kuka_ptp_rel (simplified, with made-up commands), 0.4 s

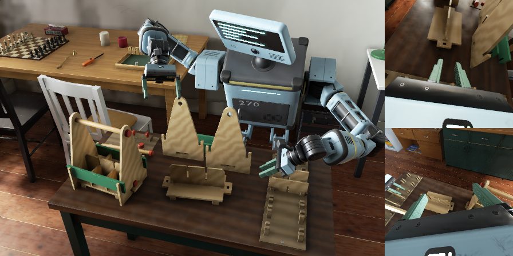R joints 40 122 16 118 -63 36 3, 521 -318 376, 78 34 -53, 48 -86 16, 110. L joints 100 41 -61 101 -77 64 -37, 542 70 115, 4 -77 -64, -100 -5 -1, 30. Torso joints 314. Base. Camera 1598 126 1010, -79 -25 -56, -28 96 -2

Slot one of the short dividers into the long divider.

R: PTP_REL {A1 -0.06, A2 -0.04, A3 -0.02, A4 -0.03, A5 -0.02, A6 -0.02, A7 -0.04}
L: PTP_REL {A1 -4.41, A2 11.44, A3 2.64, A4 1.65, A5 7.86, A6 3.24, A7 -11.67}
